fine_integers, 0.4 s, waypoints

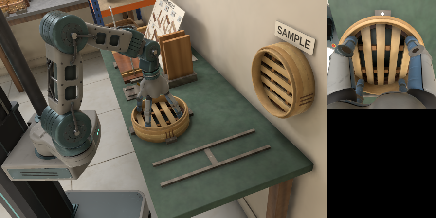R 415 159 57, 1 0 -100, 94 -34 1, 160, tips 0 -91 158, 90 0 159, 0 89 160, -90 0 159. Base. Camera 625 -701 720, -17 79 -59, 98 11 -15
41542,15923,5718,25689,18000,104,16040,0,-9050,15827,8993,0,15895,0,8933,16009,-8996,0,15912,0,0,0

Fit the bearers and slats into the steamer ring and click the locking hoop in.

41451,15917,5504,25794,17933,109,16040,0,-11953,14160,12094,0,13994,0,12349,13713,-12097,0,14013,84,1,-2
